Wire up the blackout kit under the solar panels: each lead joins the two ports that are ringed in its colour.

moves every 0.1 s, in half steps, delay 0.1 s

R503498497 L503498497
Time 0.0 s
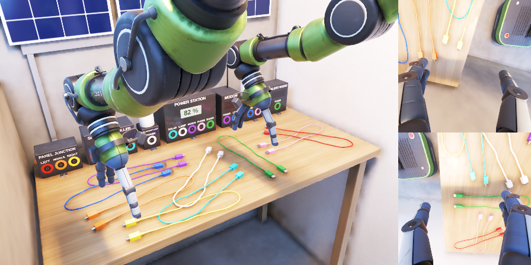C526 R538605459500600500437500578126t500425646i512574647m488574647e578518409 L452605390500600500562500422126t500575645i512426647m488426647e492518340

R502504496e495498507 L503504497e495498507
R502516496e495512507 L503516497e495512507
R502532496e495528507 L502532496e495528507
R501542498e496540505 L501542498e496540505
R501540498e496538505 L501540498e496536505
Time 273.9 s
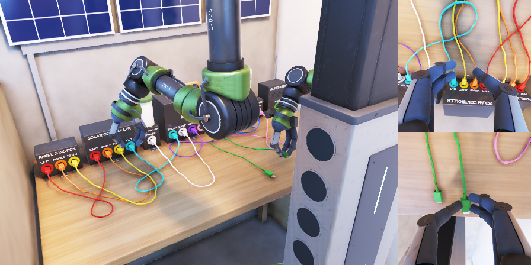C526 R566630473504600495578500562010t500489643i512515646m488515646e636551428 L441613468492599514412500452030t500524646i512477647m488477647e513561400

R536486591507426497500
R538490600514424501500
R538492600524424503500
R537496596534426505500
R536498589540426502500
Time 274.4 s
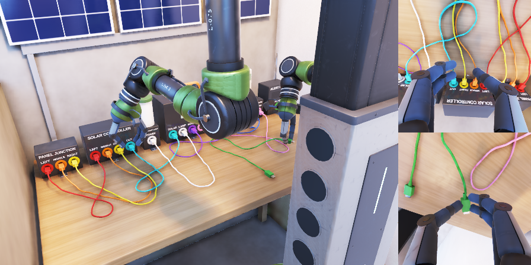C526 R572627491504600504541495591010t500489643i512515646m488515646e621556432 L441613468492599514412500452030t500524646i512477647m488477647e513561400

R533498585539426498500
R530500582536424493500t500534478i500465479m500466481
R528500580529422490500
R527502577524422485500
R527502577516420481500
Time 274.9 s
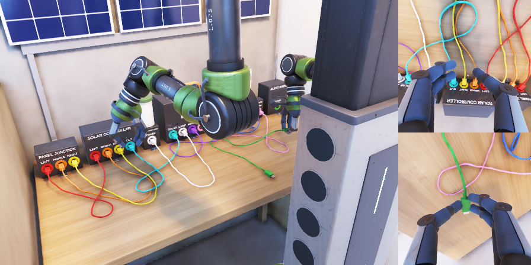C526 R579627509496596529491471595010t500488643i512515646m488515646e618557434 L441613468492599514412500452030t500524646i512477647m488477647e513561400

R525500577509420477500
R524500579501420474500
R525500583493422474500
R527502587485424472500
R527502594479426473500
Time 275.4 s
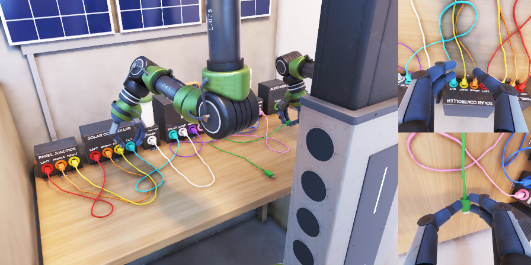C526 R584627525492595531439471574010t500488643i512515646m488515646e612560443 L441613468492599514412500452030t500524646i512477647m488477647e513561400

R528504600472426476500
R530504602474424480500
R530504600482422488500
R531504596493420494500
R529506594500418498500t500533479i500464478m500466480
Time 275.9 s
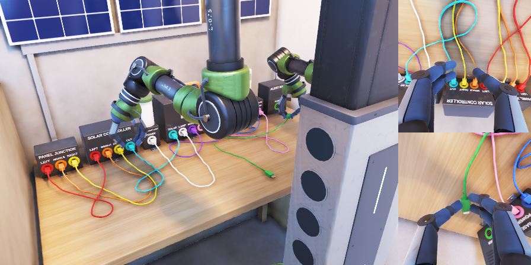C526 R589629545495599512407492535010t500488643i512515646m488515646e603562463 L441613468492599514412500452030t500524646i512477647m488477647e513561400

R527508596502416500500
R523510597502416502500
R519514594502420502500
R512516588502428502500
R507518575504442501500
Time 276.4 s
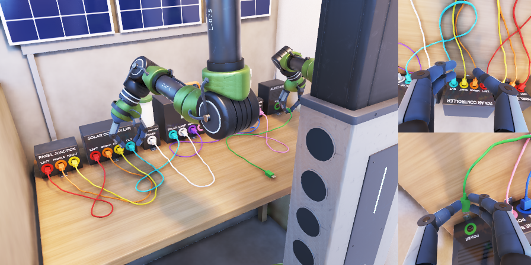C526 R594631564490599506403491479010t500488643i512515646m488515646e601561474 L441613468492599514412500452030t500524646i512477647m488477647e513561400

R500518559504460501500
R496516540502476500500
hold
hold
hold
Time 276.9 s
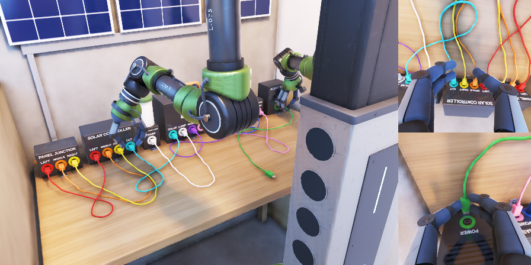C526 R594634576488599504412491453010t500488643i512515646m488515646e601559483 L441613468492599514412500452030t500524646i512477647m488477647e513561400

hold
R500498498
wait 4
R500498500
R497498504502502500500
R494498507502504498500
R492498511t500533480i500464477
R491498512502504498500
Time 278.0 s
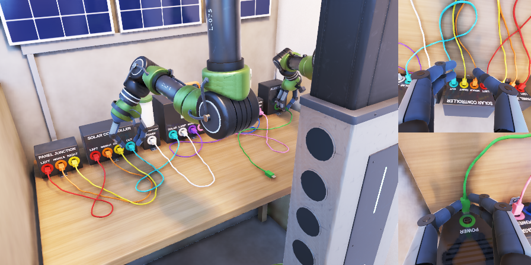C526 R594634577488599504412491453010t500488643i512515646m488515646e600559483 L441613468492599514412500452030t500524646i512477647m488477647e513561400

R491498512500504498500
R493496513501506496500
R494498511
R494498511
R494498511
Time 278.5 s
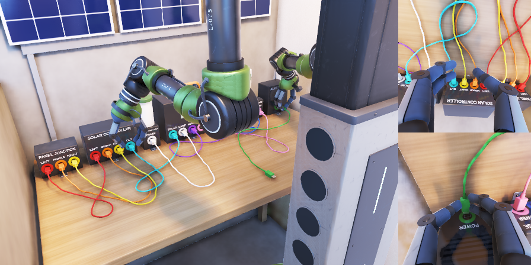C526 R592634580490599505411493456010t500487644i512514646m488514646e599558486 L441613468492599514412500452030t500524646i512477647m488477647e513561400

R493498513
R493498513
R493498513
R492498511
R490496516
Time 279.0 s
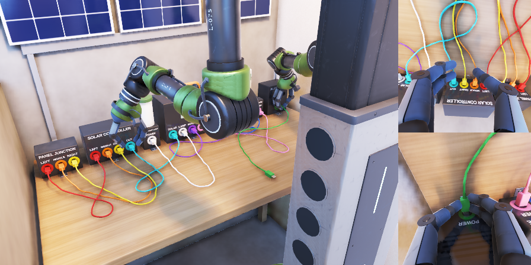C526 R591634582491599505410494456010t500487644i512514646m488514646e598557489 L441613468492599514412500452030t500524646i512477647m488477647e513561400

R490496520
R489496524
R486496526t500537473i500468482m500469483
R483496531
R482494535
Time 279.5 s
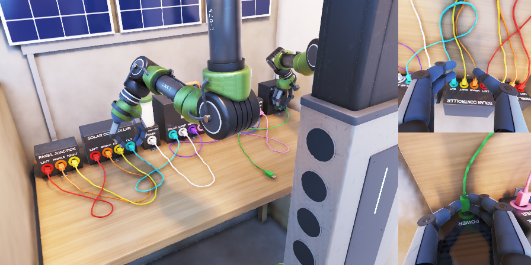C526 R591634582491600504410494457010t500488644i512515646m488514645e598556492 L441613468492599515412500452030t500524646i512477647m488477647e513561400

R486496530
R485494532
R482494535
R482494539
R479494543 L497502504500500500500
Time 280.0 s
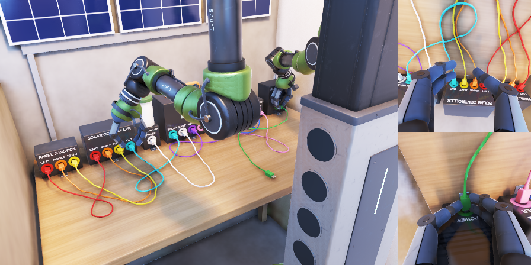C526 R590634584491599504411493455010t500489643i512516646m488515646e597555494 L441613467492599515412500452030t500524646i512477647m488477647e513561400

R497504505500500500500
hold
hold
hold
hold
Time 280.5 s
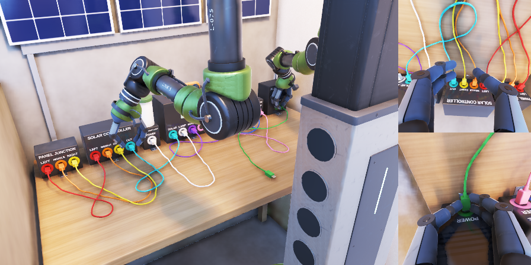C526 R590634584490599503412493453010t500489643i512516646m488515646e597555493 L441613468492599515412500452030t500524646i512477647m488477647e513561400

L500500500
hold
R497502504
R501502496 L500500502
R502502492
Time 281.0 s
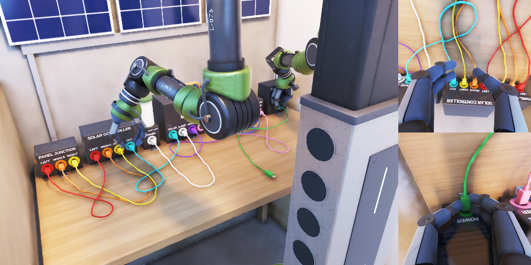C526 R590634584490599503412493454010t500489643i512516646m488515646e597555493 L441613468492599515412500452030t500524646i512477647m488477647e513561400

hold
hold
hold
R502502492
R505502487
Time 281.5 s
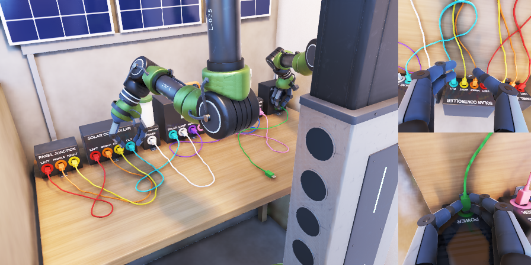C526 R590634584490599504411493454010t500489643i512516646m488515646e598556492 L441613468492599515412500452030t500524646i512477647m488477647e513561400

R508502481
R512502474
R514502470t500535475i500466481m500467482
R514498474
R511498476
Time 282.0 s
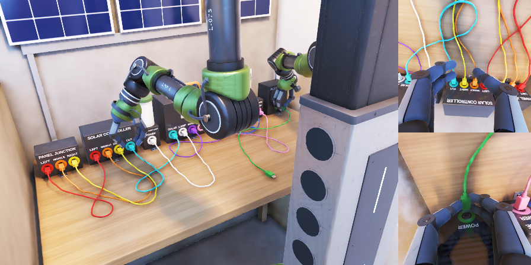C526 R592635580490599504411493454010t500489642i512516646m488516646e599557489 L441613468492599515412500452030t500524646i512477647m488477647e513561399

R508498483
hold
hold
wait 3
R503500496
hold
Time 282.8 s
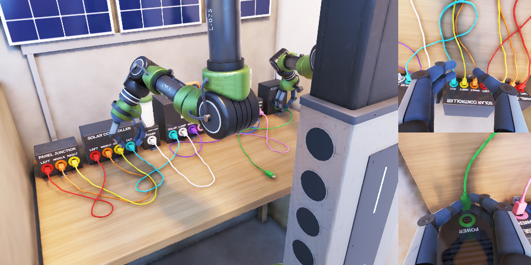C526 R593635578491599503411493455010t500489643i512516646m488516646e599558485 L441613468492599515412500452030t500524646i512477647m488477647e513561399

R503500496
hold
hold
R507492485500504500500
R513486468500512498500
R521484449501530494500
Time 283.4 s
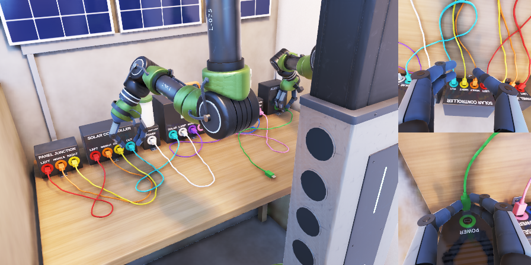C526 R594634577491600503411493455010t500489643i512516646m488516646e600558485 L441613468492599515412500452030t500524646i512477647m488477647e513561399

R525490438502546492500
R523508437502558490500
R521526447502558490500t500534476m500466481
R514538464500544492500
R508542479499528496500t500527484i500473487m500473487
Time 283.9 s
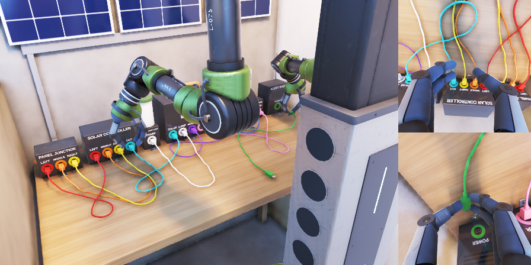C526 R598635566498600507401499486010t500489643i512516646m488516646e601560478 L441613468492599515412500452030t500524646i512477647m488477647e513561399

R504532491t500510496i500490497m500490497
R503520496t500499500i500501500m500501500
Rt500498500i500502500m500502500
Rt500497500i500503500m500503500
R500500498t500497500i500503500m500503500
